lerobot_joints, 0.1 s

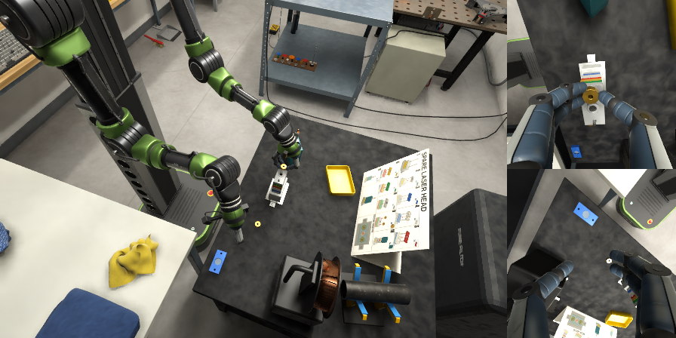R joints 7 3 104 -25 -76 -140, 524 -324 253, -1 0 -100, -67 74 1, 53, tips 0 -36 145, 12 34 146, -12 35 147. L joints -22 18 70 -8 -50 -167, 603 27 165, -3 1 -100, 98 -20 -3, 17, tips 0 18 144, 12 -15 145, -12 -17 146. Torso joints 844. Base. Camera 660 -607 1054, -16 54 -83, 94 33 4
{"right_j1.pos": 7.4, "right_j2.pos": 3.4, "right_j3.pos": 103.7, "right_j4.pos": -25.2, "right_j5.pos": -76.2, "right_j6.pos": -140.3, "right_grip.pos": 42, "right_thumb_x.pos": 0.0, "right_thumb_y.pos": -35.5, "right_thumb_z.pos": 145.2, "right_index_x.pos": 11.5, "right_index_y.pos": 34.4, "right_index_z.pos": 146.2, "right_middle_x.pos": -11.5, "right_middle_y.pos": 34.6, "right_middle_z.pos": 146.9, "left_j1.pos": -21.5, "left_j2.pos": 17.7, "left_j3.pos": 70.4, "left_j4.pos": -8.0, "left_j5.pos": -50.4, "left_j6.pos": -167.1, "left_grip.pos": 13, "left_thumb_x.pos": 0.0, "left_thumb_y.pos": 18.0, "left_thumb_z.pos": 144.5, "left_index_x.pos": 11.5, "left_index_y.pos": -14.9, "left_index_z.pos": 145.4, "left_middle_x.pos": -11.5, "left_middle_y.pos": -16.5, "left_middle_z.pos": 146.2, "t1.pos": 843.7, "forward.pos": 0.0, "left.pos": 0.0, "turn_left.pos": 0.0}

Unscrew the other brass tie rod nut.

{"right_j1.pos": 7.4, "right_j2.pos": 3.3, "right_j3.pos": 103.9, "right_j4.pos": -25.2, "right_j5.pos": -76.3, "right_j6.pos": -140.4, "right_grip.pos": 42, "right_thumb_x.pos": 0.0, "right_thumb_y.pos": -36.0, "right_thumb_z.pos": 145.6, "right_index_x.pos": 11.5, "right_index_y.pos": 34.7, "right_index_z.pos": 146.3, "right_middle_x.pos": -11.5, "right_middle_y.pos": 34.5, "right_middle_z.pos": 147.0, "left_j1.pos": -21.9, "left_j2.pos": 17.8, "left_j3.pos": 70.3, "left_j4.pos": -10.2, "left_j5.pos": -50.7, "left_j6.pos": -163.4, "left_grip.pos": 0, "left_thumb_x.pos": 0.0, "left_thumb_y.pos": -5.5, "left_thumb_z.pos": 132.2, "left_index_x.pos": 11.5, "left_index_y.pos": 1.8, "left_index_z.pos": 138.2, "left_middle_x.pos": -11.5, "left_middle_y.pos": 2.6, "left_middle_z.pos": 137.8, "t1.pos": 843.7, "forward.pos": 0.0, "left.pos": -0.1, "turn_left.pos": 0.0}
